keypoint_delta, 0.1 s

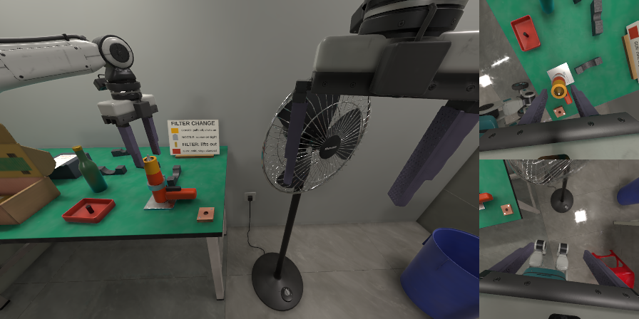R 142 143 178, 0 100 0, 95 0 -32, 128. L -275 235 419, 0 100 0, 24 0 97, 60. Base. Camera 422, 0 51 86, 100 0 0

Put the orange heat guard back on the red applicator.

R500500500 L500458500500500500500500500 B500500500
